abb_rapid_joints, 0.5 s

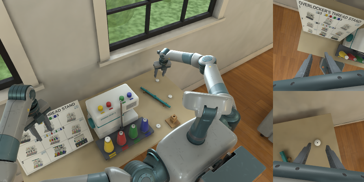R joints 88 42 -107 59 -90 63 -141, 786 -462 76, 20 -8 -98, -34 -94 0, 58. L joints 132 71 -108 106 -71 107 -120, 484 476 401, 0 -1 -100, 41 -91 1, 48. Torso joints 671. Base. Camera -146 424 1204, 56 -40 -72, -56 -83 3
T_ROB_R: MoveAbsJ [87.8,41.9,-107.1,59.1,-90.1,63.2,-140.5], vmax, fine, tool0;
T_ROB_R: g_MoveTo 58.2;
T_ROB_L: MoveAbsJ [132.0,71.3,-107.9,105.7,-71.0,107.2,-120.3], vmax, fine, tool0;
T_ROB_L: g_MoveTo 48.3;
Set_torso [670.5];
Set_base [0.0,0.0,0.0];

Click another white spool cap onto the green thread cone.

T_ROB_R: MoveAbsJ [85.4,39.1,-106.5,53.7,-90.1,60.9,-142.9], vmax, fine, tool0;
T_ROB_L: MoveAbsJ [132.1,71.2,-107.8,105.3,-71.4,107.6,-120.7], vmax, fine, tool0;
Set_base [0.1,0.0,0.0];
